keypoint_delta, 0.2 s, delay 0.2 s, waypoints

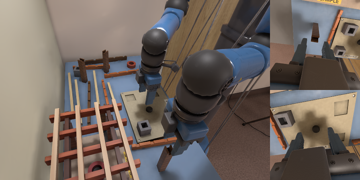R 75 425 437, 0 100 0, -32 0 95, 62. L 129 366 206, 0 100 0, -25 0 97, 40. Base. Camera 1299, 5 68 74, 100 -8 0

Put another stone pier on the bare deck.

R499498546499500500502499501 L500504501500499499500500499 B500500500
